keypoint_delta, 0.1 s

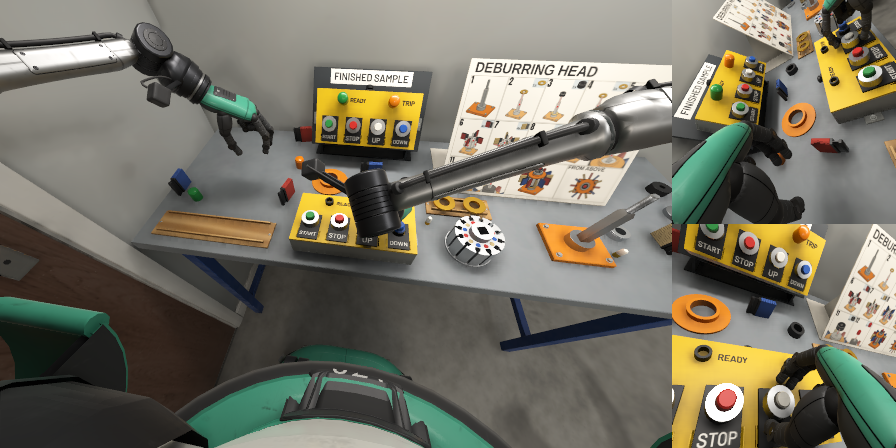R 66 389 273, -11 99 7, 58 0 82, 43, tips 15 18 124, 24 76 125, 7 76 125, -10 42 58, -22 40 52. L -206 332 453, -1 100 -1, -97 -1 -23, 46, tips 15 -16 124, 24 -77 126, 6 -77 126, -10 -40 66, -21 -39 60. Base. Head 9 49. Camera 465, -1 82 57, 100 2 0

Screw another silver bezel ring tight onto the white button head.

R502499509531501468465500500t500498500i500501500m500501500r500499506l500499504 L500499500505501502496501500t501500500i500500500m500501500r500500500l501500500 B500500500 E500500
